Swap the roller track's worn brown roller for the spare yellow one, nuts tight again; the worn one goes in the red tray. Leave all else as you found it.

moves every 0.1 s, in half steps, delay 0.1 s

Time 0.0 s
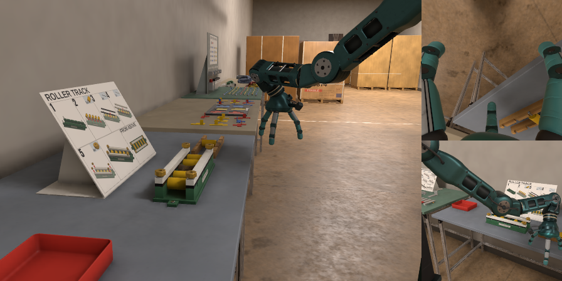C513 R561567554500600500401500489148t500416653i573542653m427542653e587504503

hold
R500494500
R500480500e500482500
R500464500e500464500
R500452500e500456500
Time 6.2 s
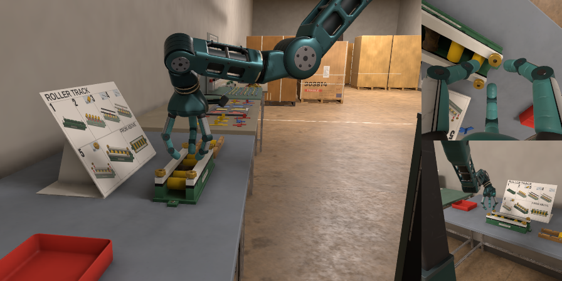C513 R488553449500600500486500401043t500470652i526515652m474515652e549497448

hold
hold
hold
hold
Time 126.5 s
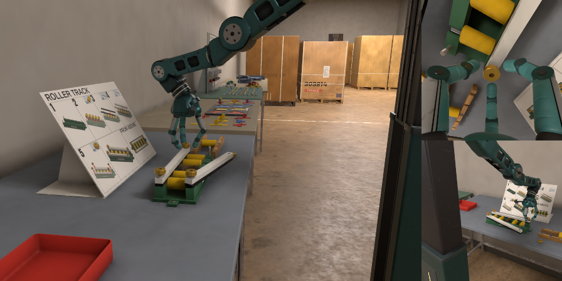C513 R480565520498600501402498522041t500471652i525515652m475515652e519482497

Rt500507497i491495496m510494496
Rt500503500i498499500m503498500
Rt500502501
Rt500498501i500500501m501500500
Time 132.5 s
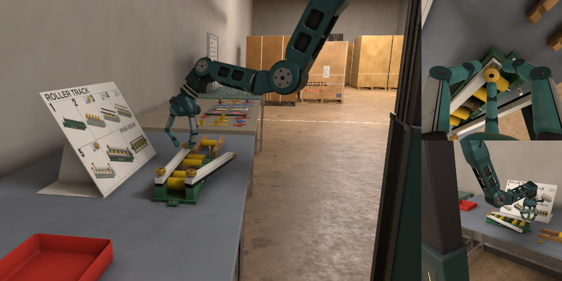C513 R480565520500600499600500495038t500472652i524514653m476514653e553510486

R498500500502524502500
hold
hold
hold
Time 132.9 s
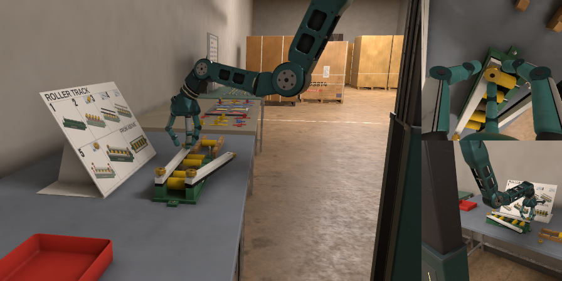C513 R480565520499600500597501476038t500472652i524514653m476514653e555511484

hold
R502500498
R502502498
hold
hold
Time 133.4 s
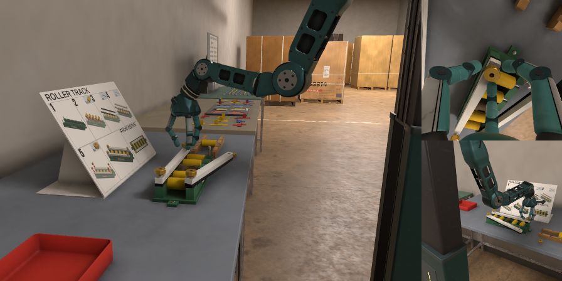C513 R480565519500600500597500477038t500472652i524514653m476514653e555511484

hold
Rt500505500i495497500m505497500
hold
Rt500505500i495497500m505497500
Ri498499499m502499499
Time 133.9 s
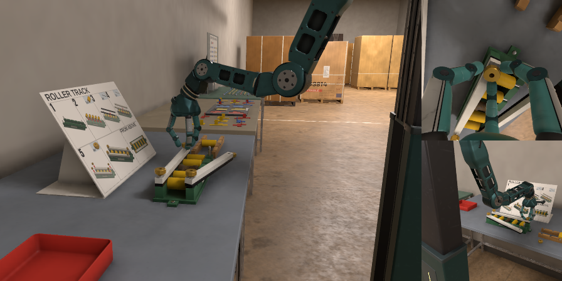C513 R480565519500600500597500477029t500477652i520511653m480511653e555511484

Rt500504498i494496497m506496497
Rt500510496i487492494m513492494
Rt500513494i482490491m518490491
Rt500510496i486492493m513492493
R500498500500476500500
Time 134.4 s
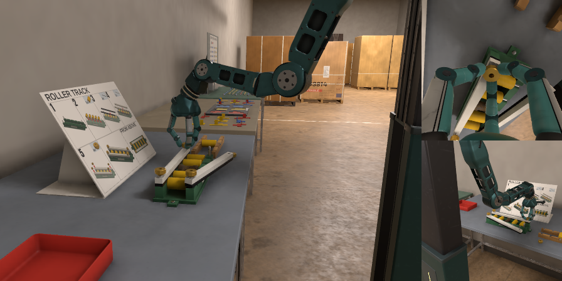C513 R480565519500600500597500477021t500480651i517510652m484509651e555511484

R500498500500434498500
R500498500500402498500m512493494
R500498500498390500500t500511496i486492493m513492493
R500498500498388502500t500512494i484490491m515491491
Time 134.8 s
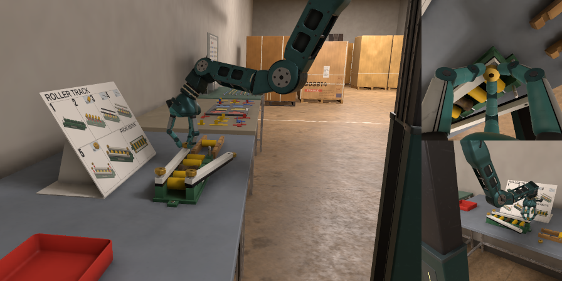C513 R480565520501600501596499528021t500480651i517510652m484509651e553510487

R500498500500388502500t500514494i482489490m517490490
R498498500500388500500
R498498500500386500500t500513494
R498498498500386500500i483490490
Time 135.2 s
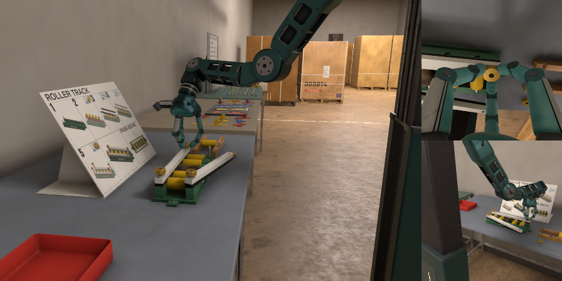C513 R480565520500600501544499590021t500481651i516509652m484509651e543503496

R500498498500388500500t500512494m516490491
R500498498502388500500
R500498498504388500500
R500498498504386500500
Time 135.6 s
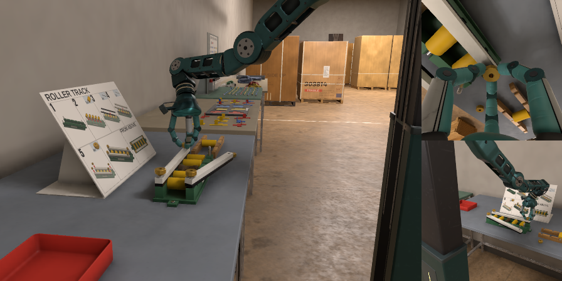C513 R480565520498600500463499593021t500481651i516509652m484509651e530491502

R500498498504386500500
R500498498504386498500
R500500498504386498500
R500500498504386498500
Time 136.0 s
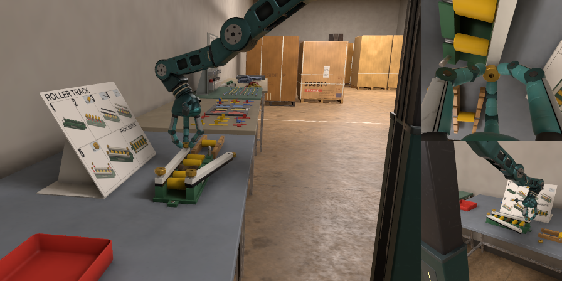C513 R480565520497600500406498535021t500481651i516509652m484509651e521482500

R500500498504386498500
R500500498504386498500t500513494i483489490m517490490
R502500498504386498500
R502500498504386498500
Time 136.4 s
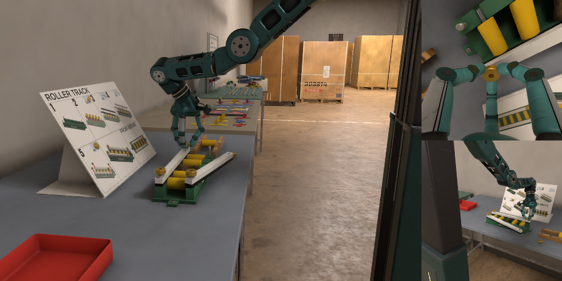C513 R480565520499600499411498454021t500481651i516509651m484509651e524490491

R502500500502386500500
R502500500502386500500
R502500500504386502500
R502500500502386502500
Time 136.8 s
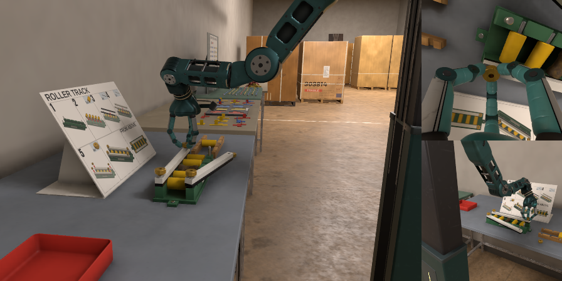C513 R480565519501600499474499403021t500481651i516509651m484509651e536502484

R502500500502386502500
R502500500502388504500
R502500500502390504500
R500498500502406504500
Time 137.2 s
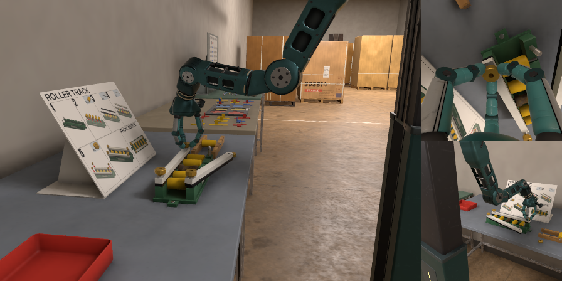C513 R480565519501600499554499416020t500480651i516509651m484509651e549509481

R500498502502448504500
hold
R498498500500498502500
hold
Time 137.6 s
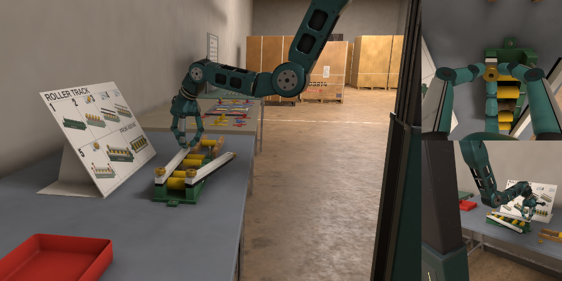C513 R480565519500600500578500438021t500480651i516509651m484509651e554511481

Ri483489490m516489491
R500500502500502500500t500508497i490493495m510493495
R500500500500506500500t500501499i498499499m502499499
R500500500500512500500t500499500i501500500m499500500
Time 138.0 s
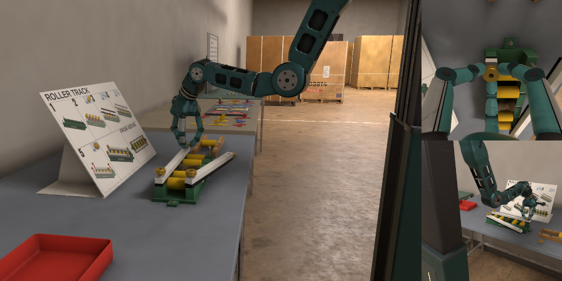C513 R480565519500600500578500437021t500480652i516509652m484509652e554511481

R500500500500518500500t500499500i501501500
R500500500500538500500t500498500i501501500m499501500
R500500500500572500500t500498500i502501500m498501500
R500500500500598498500t500496500i503502500m497502500
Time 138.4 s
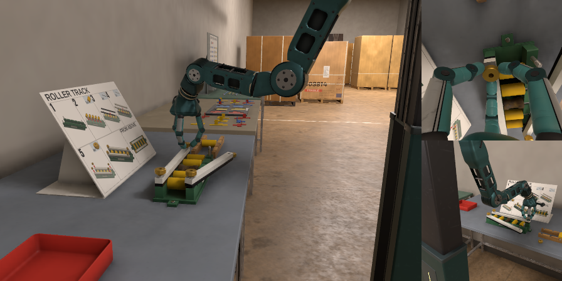C513 R480565519500600499561500421026t500477652i518510652m482510652e553511481

R498500500500608498500m497502499
R498500500502610500500i503502500
R498500500502610500500m497501500
R498500500500612500500t500499500i502501500m498501501
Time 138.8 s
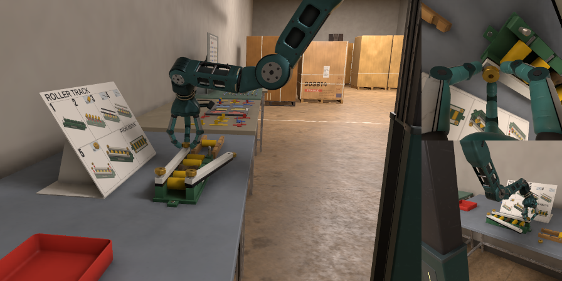C513 R480565519499600500487500401033t500474652i521512652m479512651e543506481

R498498500498610500500i502501500m498501501
R500498500500610500500t500499501
R500500500500610500500
R500500502498610502500
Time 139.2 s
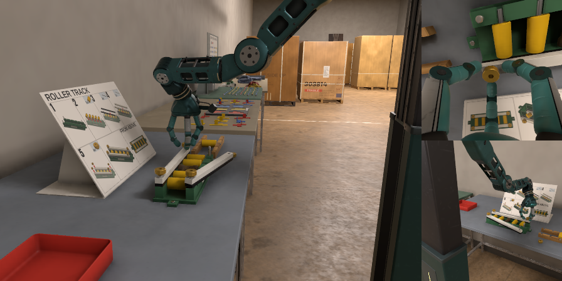C513 R480565519499600501418500442037t500473652i523513652m477513652e529496487

R500498502498610502500
R500498502498610502500
R500498502498610502500
R500498500498610502500
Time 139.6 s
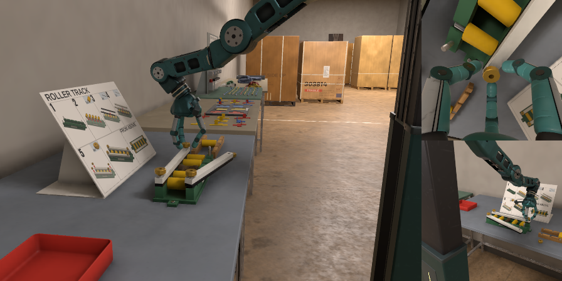C513 R480565519498600501402498520037t500473653i524514652m477513652e520484496

R500500500498610502500
R502502502496610502500
R500500502496610502500
R500500502498610500500
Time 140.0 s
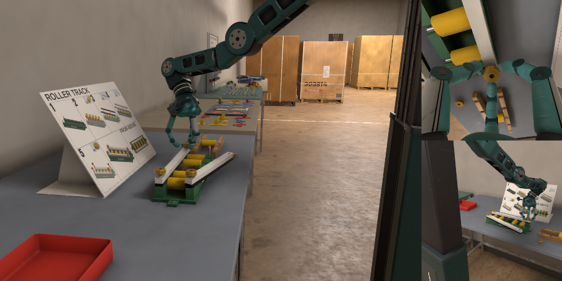C513 R480565520499600501448499585037t500473653i524514652m477513652e524485502

R500502500498610500500
R500502500498610500500
R502500500498610500500
R502500500500610500500
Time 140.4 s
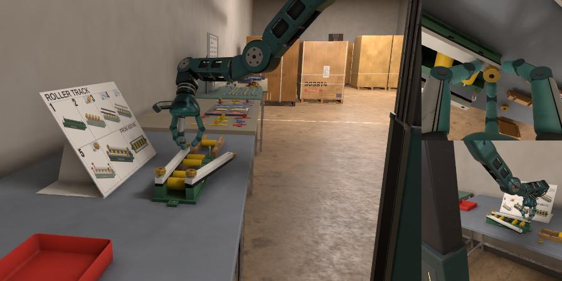C513 R480565520500600500526500596037t500473653i524514652m477513652e536497500

R502502500500610500500
R502500498500610502500
R502500498502610502500
R500500498502610500500
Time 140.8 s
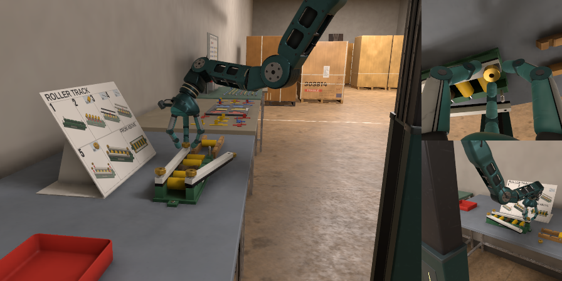C513 R480565520500600499589500546037t500473653i524514652m477513652e549507492

R500502498502610500500
R498500500502592500500
R498500500502550502500
hold
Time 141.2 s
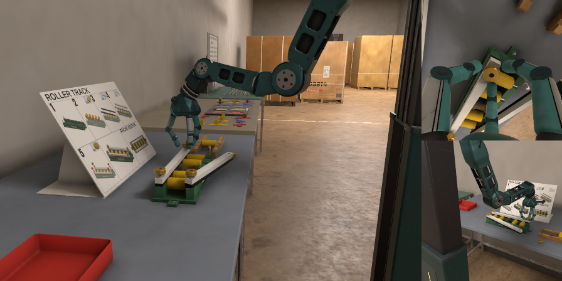C513 R480565520500600500597500477037t500473653i524514652m477513652e555511484

R502502500500502500500
R500500500
hold
Rt500505500i497498501m503498501
Rt500506500
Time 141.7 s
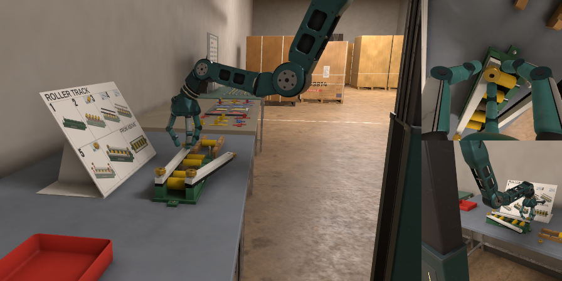C513 R480565520499600500597501475037t500473653i524514652m477513652e555511483

Rt500506500i496498500m504498500
Rt500504500i495497500m505497500
Rt500504499i494497498m506497498
Rt500509496i489494495m511493495
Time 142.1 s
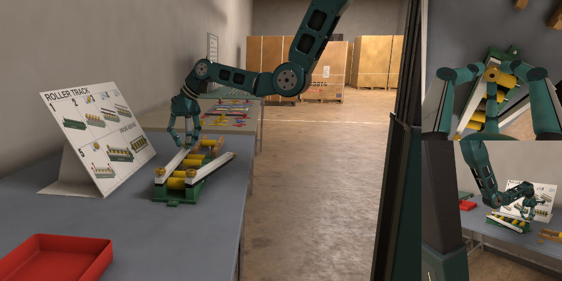C513 R480565520499600500597501475027t500479653i520511653m481511653e555511483

R502500500500484498500t500501500i498499500m501499500
R502500500500442498500
R502500500500408500500t500501500
R502500502500392500500
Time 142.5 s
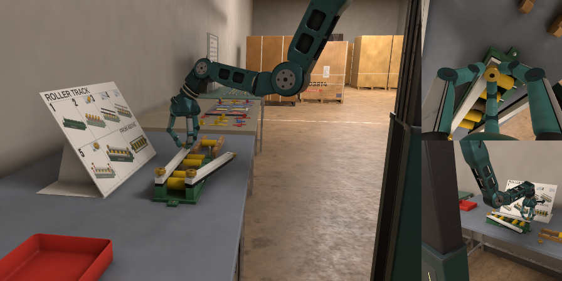C513 R480565519501600500600499493024t500479653i518510653m483510653e554511485

R500500502500388500500t500502499
R498500500498386500500i498499499
R498500500498386500500t500503498i497498499
R498498500498388500500
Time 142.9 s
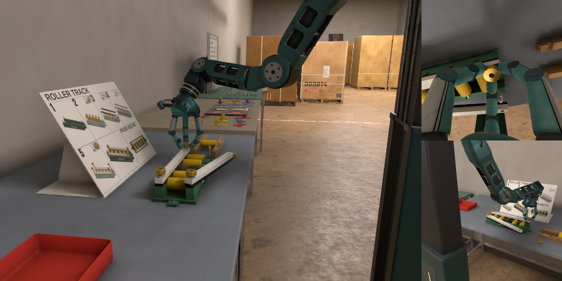C513 R480565520500600501573499568024t500479653i518510653m483510653e547506493

R498498500500388500500t500503499
R500498500500386500500t500503499m501500499
R500498498500386500500i497498498
R500498498502388500500t500504499
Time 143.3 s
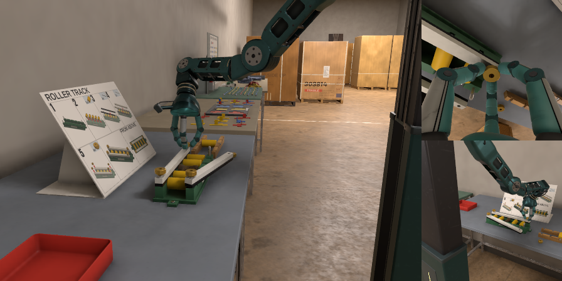C513 R480565520499600501499499600024t500480653i518510653m483510653e534494501

R500498498502388500500i496498498
R500498498502388500500
R500498498502388500500m502499499
R500498498502386498500
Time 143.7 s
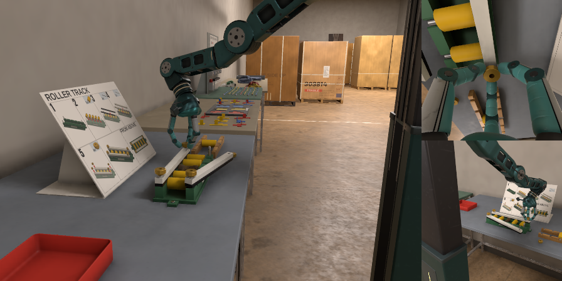C513 R480565520498600501425498566024t500480653i518510653m482510653e522483501

R500498498502386498500i495497498
R500500500502386498500t500503498
R500500500502388498500
R500500500502388498500m503498499
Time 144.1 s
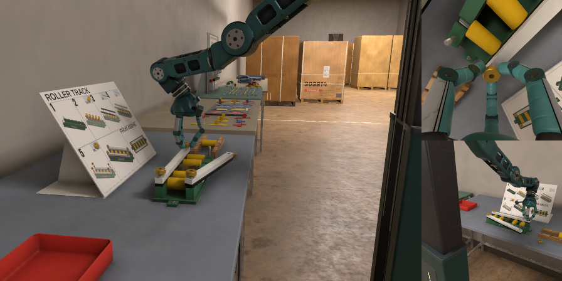C513 R480565520498600500401498488023t500480653i517510653m482510653e522487493

R500500500500388498500i495497498
R500500500500388498500t500504499
R500500500502388500500
R500498500502388500500m503498499
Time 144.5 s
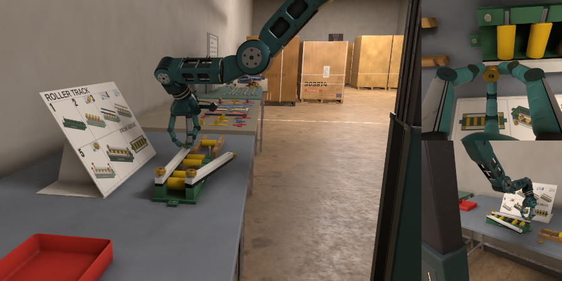C513 R480565520500600499442499419023t500480652i517510653m483510652e532499485

R500500498500386500500
R500500500500388502500t500505498
R500500500500388502500i495497498
R500500498500390502500
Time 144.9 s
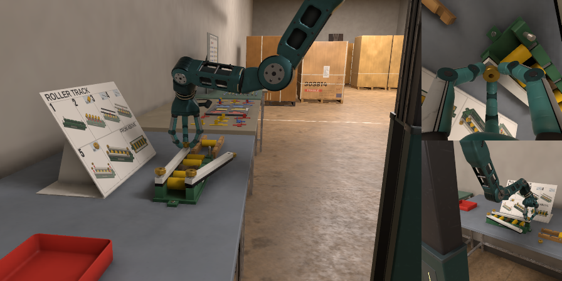C513 R480565520501600499522499402023t500480653i517510653m483510653e546508481

R500500500500402502500m504498499
R500498500502442502500
R500498500502480500500
Rt500505498i494497498
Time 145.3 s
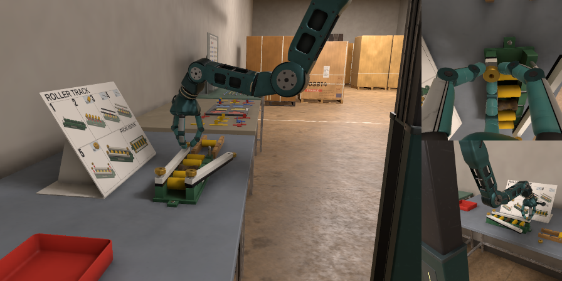C513 R480564520500600500577500436023t500480653i517510653m483510653e554511481

Ri494497497
Rt500502498i497498497m501499498
R500500498500504500500t500496498i502501497m496502498
R500500498500510500500t500495498i503502498m495503499
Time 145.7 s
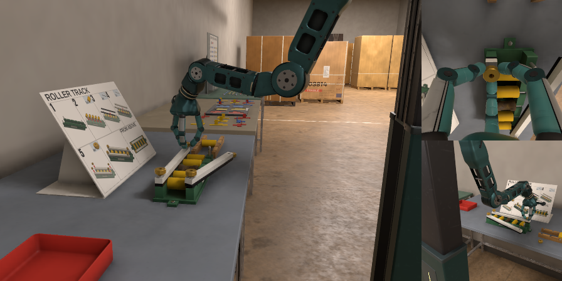C513 R480565520500600500577500437024t500480652i518510652m482510652e554511481

R500498500500518500500t500494499i504502499m494503500
R500500500500532500500t500496501i504502501
R500502498500564500500m498501501
R500502498500594500500i502501502
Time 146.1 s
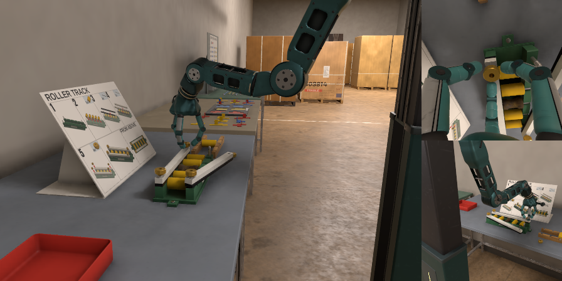C513 R480565519500600500564500423036t500473651i522513651m477513652e553511481

R500500500500608500500t500499501
R498500500500610500500
R498500500500610498500
R500498502500610498500
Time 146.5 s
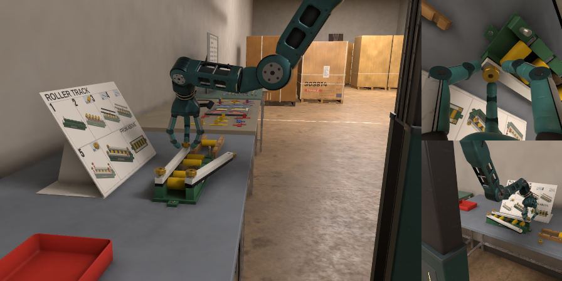C513 R480565519499600500490500400038t500472652i523513653m476514653e543507481

R500498502500610500500
R500500500500610500500
R500500500500610500500
R500498502500610502500
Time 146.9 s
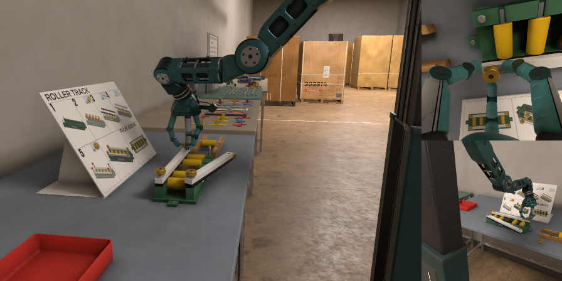C513 R480565519499600500420500440038t500472653i523513653m476514653e529497486

R500498502498608502500
R500498500498610502500
R500498500498610502500
R502498502498610502500
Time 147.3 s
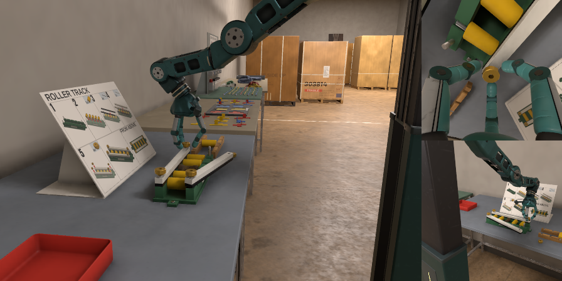C513 R480565519498600501401498516038t500472653i523513653m476514653e520484495

R500500502498610502500
R500500502496610502500
R500500502496610500500
R500502500498610500500
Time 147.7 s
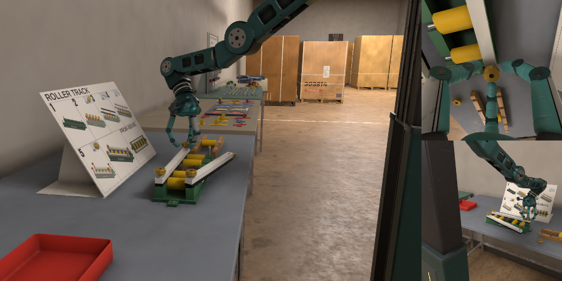C513 R480564520499600501444499583038t500472653i523513653m476514653e524484502

R500502500498612500500
R502500500498610500500
R502500500500610502500
R500502500500610502500
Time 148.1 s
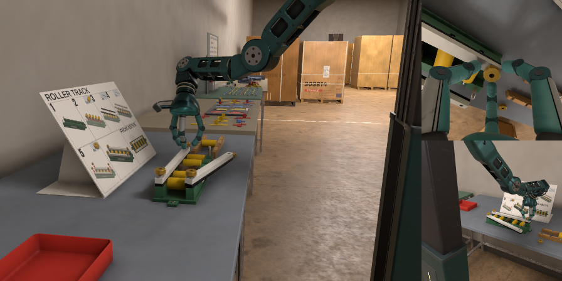C513 R480564520501600500522500597038t500472653i523513653m476514653e536496500

R502502500500610500500
R502500500500610500500
R500500498502610500500
R500500498502608500500
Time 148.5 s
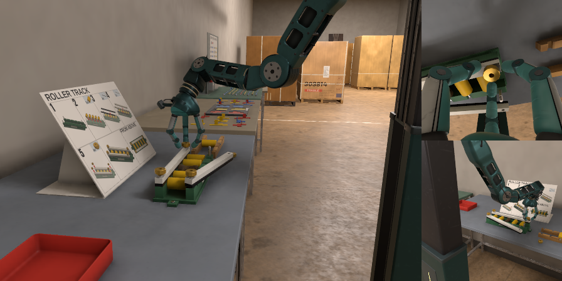C513 R480564520501600500587499550038t500472653i523513653m476514653e548506492

R500500498502608502500
R500500500502600502500
R498500500502560502500
R498500500502522500500
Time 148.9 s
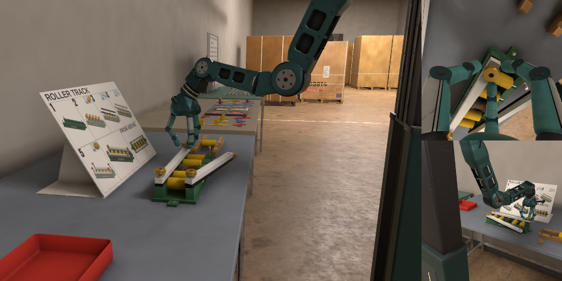C513 R480564520500600500598500479038t500472653i523513653m476514653e555511484

R500502500
hold
R500500500500498500500t500504500i497498500m503498500
Rt500505500i495497500m505497500
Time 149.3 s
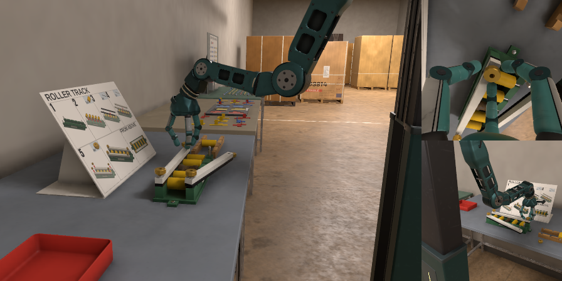C513 R480564520500600500597500475038t500472653i523513653m476514653e555511483

Rt500505500
Rt500505500i496498500m505497500
Rt500504499i495497498m504497498
Rt500508497i489494495m511494495
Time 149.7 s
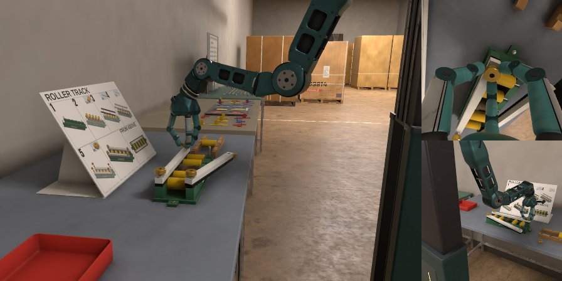C513 R480564520500600500597500475025t500479653i518511653m482511653e555511484

R502500500500490500500
R502500500500452500500t500507497i489494495m510494495
R502500500500414498500t500508496i489493494m511494494
R502500500498394500500i488493494m511493494
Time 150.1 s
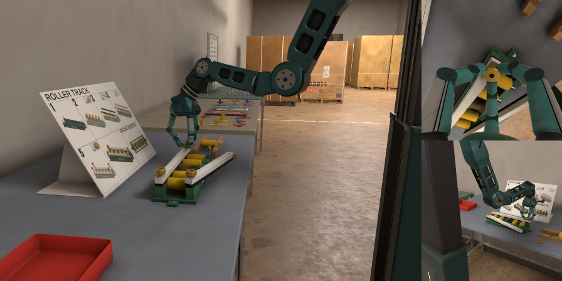C513 R480565520500600501600500499022t500481652i517510652m483510652e555511485

R500500500498388500500t500509496i487493493m512493494
R500498500498386500500t500510495i485491492m514492493
R500498500498386500500t500511495i484491491m515491492
R500500500498388500500
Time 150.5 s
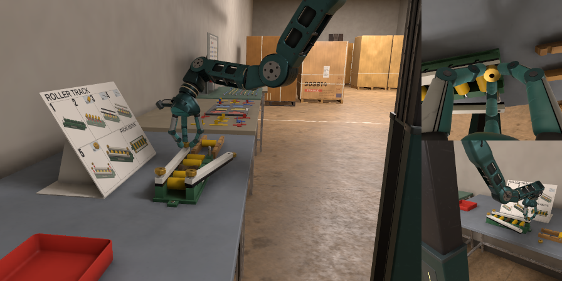C513 R480565520500600501569499573021t500481651i517510652m484509651e547506493

R500498500500388500500t500512495
R500498500500388500500i484490491
R500498500500386500500
R500498500502388500500
